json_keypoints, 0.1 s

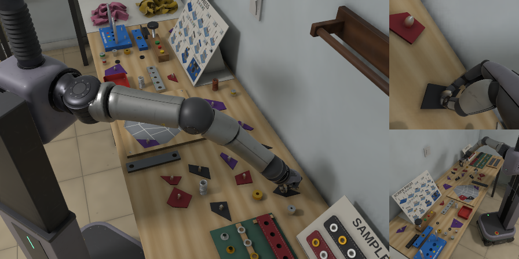R 374 -636 12, 0 0 -100, 86 -50 0, 1, tips 13 30 104, 13 50 105, 6 37 55, -8 35 49. Base. Camera -436 -805 1002, 62 39 -68, 53 -85 -1
{"arm": {"points": [373.6, -635.8, 131.6, 364.6, -630.9, 11.5, 382.9, -641.6, 11.6], "thumb": [12.6, 29.9, 104.1], "index": [13.3, 50.2, 105.3], "middle": [5.7, 37.2, 55.3], "ring": [-8.5, 34.9, 49.4]}, "base": [0.0, 0.0, 0.000]}

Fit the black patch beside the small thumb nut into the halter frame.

{"arm": {"points": [373.6, -636.0, 131.6, 365.1, -631.4, 11.6, 382.4, -641.4, 11.7], "thumb": [12.8, 35.5, 102.5], "index": [14.1, 44.3, 104.1], "middle": [5.6, 37.1, 55.1], "ring": [-8.5, 35.0, 50.1]}, "base": [0.1, 0.2, 0.000]}
